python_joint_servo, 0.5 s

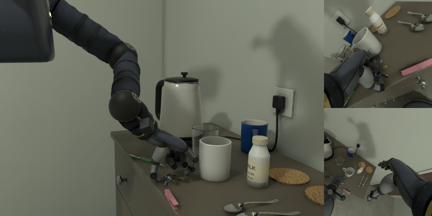R joints 6 135 32 129 -63 61 -124, 385 -215 1461, 0 0 -100, 100 0 0, 96, tips 15 -12 123, 21 106 124, 4 106 125, -13 107 122, -28 104 102. L joints 58 -2 -113 93 16 -87 113, 395 -108 956, 7 -1 -100, -100 1 -7, 35, tips 15 -12 111, 15 -81 112, 6 -43 74, -10 -40 66, -21 -39 60. Torso joints 924. Camera 107 -774 1277, 35 92 -19, 93 -35 0
right.servo_j([0.104, 2.359, 0.552, 2.249, -1.102, 1.073, -2.159])
right.gripper.move(0.096)
right.move_thumb(0.015, -0.012, 0.123)
right.move_index(0.021, 0.106, 0.124)
right.move_middle(0.004, 0.106, 0.125)
right.move_ring(-0.013, 0.107, 0.122)
right.move_little(-0.028, 0.104, 0.102)
left.servo_j([1.006, -0.030, -1.964, 1.621, 0.274, -1.527, 1.967])
left.gripper.move(0.035)
left.move_thumb(0.015, -0.012, 0.111)
left.move_index(0.015, -0.081, 0.112)
left.move_middle(0.006, -0.043, 0.074)
left.move_ring(-0.010, -0.040, 0.066)
left.move_little(-0.021, -0.039, 0.060)
torso.move(0.924)

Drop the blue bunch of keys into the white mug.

right.servo_j([0.098, 2.359, 0.548, 2.248, -1.107, 1.067, -2.160])
left.servo_j([0.955, -0.027, -1.951, 1.569, 0.228, -1.496, 1.945])
left.gripper.move(0.023)
left.move_thumb(0.017, -0.021, 0.106)
left.move_index(0.017, -0.072, 0.108)
left.move_middle(0.006, -0.044, 0.075)
left.move_ring(-0.010, -0.040, 0.067)
torso.move(0.925)
